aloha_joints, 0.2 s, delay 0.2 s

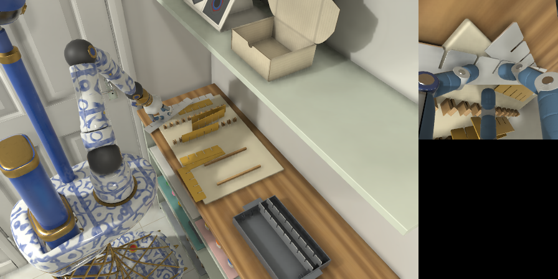R joints -75 33 -33 127 66 -4 -26, 441 288 37, 53 10 -84, 83 14 54, 27, tips 0 -21 146, 19 11 147, -19 11 147. Torso joints 540. Base. Camera -113 -831 1126, 41 56 -72, 80 -60 -1
[-1.309, 0.578, -0.569, 2.212, 1.155, -0.062, -0.446, 0.19, 0.000, -0.021, 0.146, 0.019, 0.011, 0.147, -0.019, 0.011, 0.147, 0.540, 0.000, 0.000, 0.000]

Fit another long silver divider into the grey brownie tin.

[-1.490, 0.604, -0.750, 2.222, 1.209, 0.028, -0.442, 0.23, 0.000, -0.030, 0.149, 0.018, 0.010, 0.147, -0.019, 0.011, 0.147, 0.540, 0.000, 0.000, 0.000]
